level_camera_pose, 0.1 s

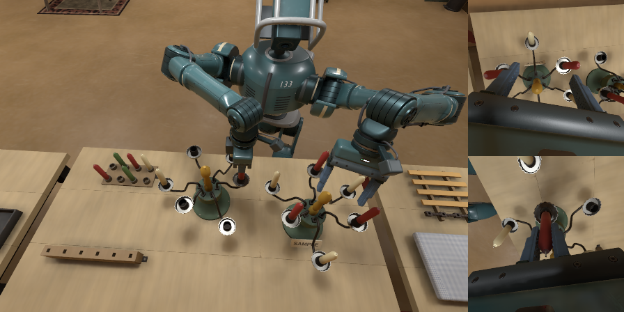R 31 544 334, 1 100 0, -6 0 -100, 19. L 257 464 211, -16 91 -39, -93 -1 37, 85. Base. Camera 846, 1 83 56, 100 -1 0
R508636334501600500494500400019 L564616303484591461407499537085 B500500500

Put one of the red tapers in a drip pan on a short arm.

R507638333501600500493500400000
